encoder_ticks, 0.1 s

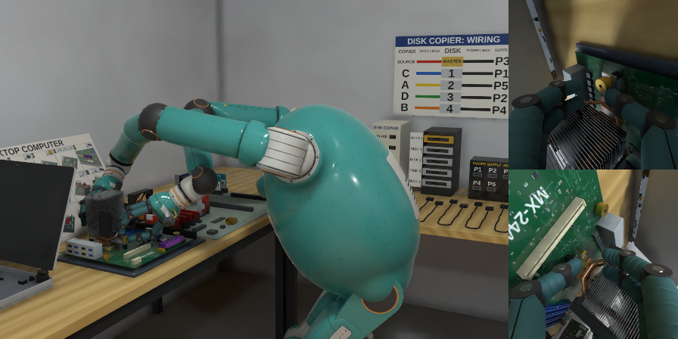R joints 133 7 -100 97 -137 81 -83, 482 214 65, 81 21 -55, 40 50 77, 22, tips 0 -21 146, 12 18 147, -12 18 147. L joints 132 24 -120 63 -84 101 -55, 600 162 66, 7 76 -65, -35 -59 -73, 24, tips 0 22 146, 12 -19 147, -12 -19 146. Torso joints 377. Base. Camera -86 1540 500, 17 -97 -19, -98 -18 -1
3563,2129,911,3155,486,2975,1101,22,0,-21,146,12,18,147,-12,18,147,3547,2316,687,2759,1089,3192,1427,24,0,22,146,12,-19,147,-12,-19,146,377,0,0,2048

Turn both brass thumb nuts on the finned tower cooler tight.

3562,2159,903,3203,473,2984,1121,18,0,-17,146,12,18,147,-12,18,147,3530,2275,690,2676,1086,3203,1387,21,0,19,145,12,-19,146,-12,-18,146,377,0,0,2048
